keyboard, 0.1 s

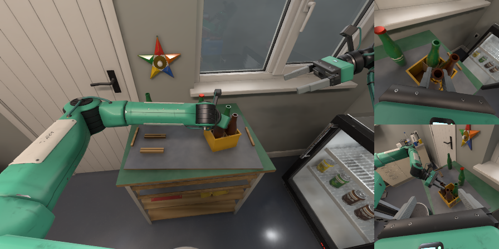R 358 230 454, -87 49 12, 19 11 98, 110. L 160 439 506, 48 63 61, 79 0 -62, 27. Camera 628, 0 68 73, 100 0 0

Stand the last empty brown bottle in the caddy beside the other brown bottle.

L> f2 x27
